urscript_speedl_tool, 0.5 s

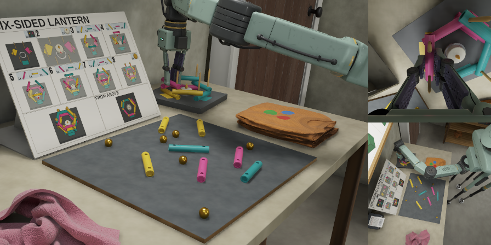R -9 342 1358, 0 100 0, 84 0 54, 16. Base. Camera 415, 3 33 94, 100 -8 0

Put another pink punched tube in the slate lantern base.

speedl(in_tool([0.002, -0.001, 0.005, 0.00, 0.00, 0.00]), a=5)
rq_move(199)
set_base([0.000, 0.000, 0.000])
